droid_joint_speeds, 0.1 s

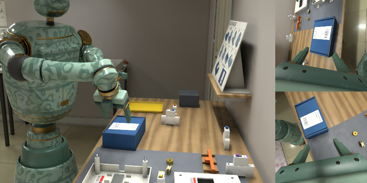R joints 95 41 -84 61 143 -100 -46, 609 -250 161, -5 47 -88, 100 10 0, 80. L joints 43 -2 -50 125 64 -149 31, 451 -25 171, 61 -21 -76, -79 -16 -59, 80. Torso joints 272. Base. Camera 1150 -1162 533, -43 86 -25, 89 45 1

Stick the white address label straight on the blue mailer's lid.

done
